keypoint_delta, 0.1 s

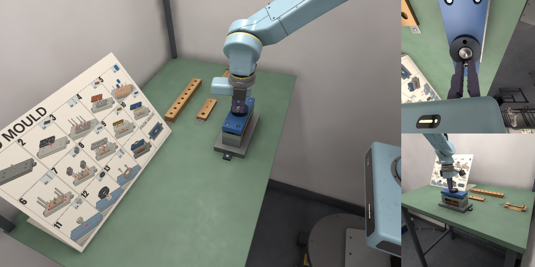R 83 446 532, -1 100 0, 98 1 -21, 8. Camera 570, -5 71 70, 100 6 0

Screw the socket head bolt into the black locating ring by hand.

R499501497509500509490500491
